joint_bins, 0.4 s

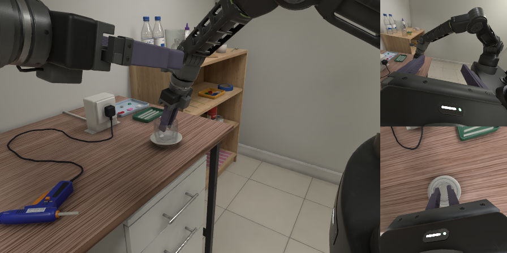R joints -34 68 -56 80 52 35 147, 696 -179 68, 36 1 -93, 3 -100 0, 22. L joints 76 41 75 100 17 75 76, 466 156 366, -3 -97 -23, -100 5 -5, 110. Torso joints 549. Camera 199 436 424, 50 -76 -41, -83 -55 2

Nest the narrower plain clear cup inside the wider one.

129 130 129 127 129 127 128 27 128 128 128 128 128 128 128 255 128
